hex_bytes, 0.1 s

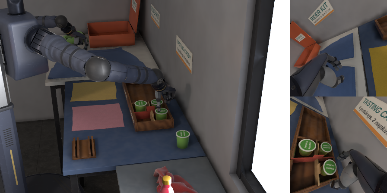R 77 849 1633, 3 100 4, 47 -4 88, 74, tips 15 2 124, 23 91 125, 6 91 125, -10 40 66, -21 39 60. L -394 788 2238, 0 100 0, -77 0 -64, 22, tips 15 -28 124, 24 -66 125, 7 -65 125, -10 -40 66, -22 -39 59. Base. Camera 960, 0 44 90, 100 1 0

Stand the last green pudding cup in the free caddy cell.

7AB7CB7FF8037F58EF3A7800800800800800800800800800800800800800800800800800800800800800C4A800800800800800800800800800800800800800800800800800800
